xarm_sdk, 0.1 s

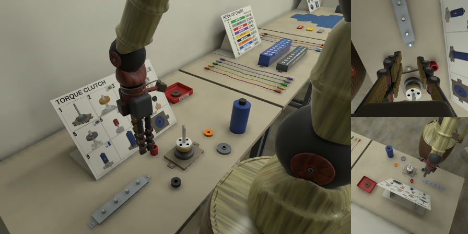R 443 29 167, -1 -1 -100, 98 -21 0, 31. Base. Camera 31 339 638, 53 -60 -60, -76 -65 -2
arm.set_servo_cartesian([443.2, 29.1, 167.1, -179.7, 0.8, 77.8])
arm.set_gripper_position(200)
base.move(0.0, 0.0, 0.0)

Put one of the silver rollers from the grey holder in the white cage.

arm.set_servo_cartesian([446.8, 54.9, 119.5, -180.0, -0.2, 94.8])
arm.set_gripper_position(120)
base.move(0.2, -0.1, 0.0)
